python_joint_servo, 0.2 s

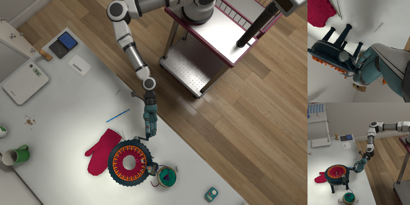R joints 38 97 78 111 -2 -28 91, 939 177 151, 66 62 43, 24 37 -90, 22, tips 15 30 124, 21 66 125, 4 67 125, -12 62 122. Camera 937 217 1047, -13 -13 -98, -70 71 0
arm.servo_j([0.664, 1.697, 1.368, 1.936, -0.031, -0.481, 1.591])
arm.gripper.move(0.022)
arm.move_thumb(0.015, 0.030, 0.124)
arm.move_index(0.021, 0.066, 0.125)
arm.move_middle(0.004, 0.067, 0.125)
arm.move_ring(-0.012, 0.062, 0.122)

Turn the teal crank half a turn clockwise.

arm.servo_j([0.692, 1.697, 1.363, 1.983, -0.034, -0.500, 1.587])
arm.gripper.move(0.064)
arm.move_thumb(0.015, 0.004, 0.124)
arm.move_index(0.021, 0.090, 0.125)
arm.move_middle(0.004, 0.089, 0.125)
arm.move_ring(-0.012, 0.090, 0.122)
